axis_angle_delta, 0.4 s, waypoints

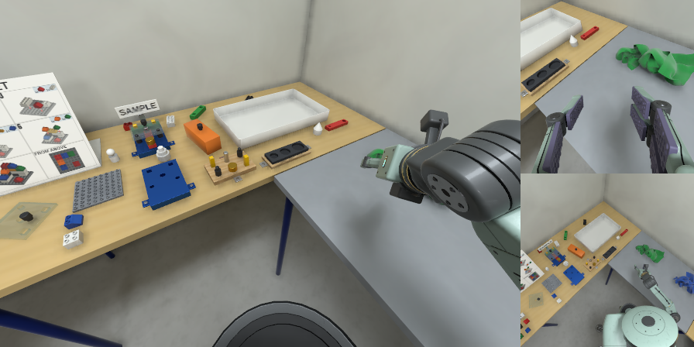R 601 -143 194, 75 -3 -66, -9 -99 -5, 66. Base. Camera 234 22 483, 69 19 -70, 27 -96 0

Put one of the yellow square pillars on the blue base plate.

position: 5.5 13.5 -2.1; rotation: -0.18 0.33 0.93 16.5; gripper: 3.1
base: 0.0 0.0 0.0
